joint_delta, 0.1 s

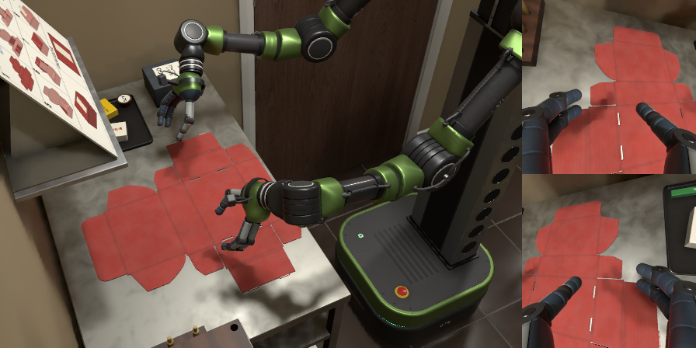R joints 11 37 69 60 -89 69, 780 -210 994, 55 26 -79, 15 -97 -21, 72, tips 0 -45 146, 12 44 147, -12 44 147. L joints 5 35 72 58 -84 73, 781 146 993, 55 -25 -79, -15 -97 21, 71, tips 0 45 146, 12 -43 147, -12 -44 147. Torso joints 633. Base. Camera 1041 884 2013, -29 -61 -74, -90 43 0

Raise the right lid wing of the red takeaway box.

R500500500500499500501t500500500i500500500m500500500 L500500500500500501501t500500500i500500500m500500500 T475 B500500500
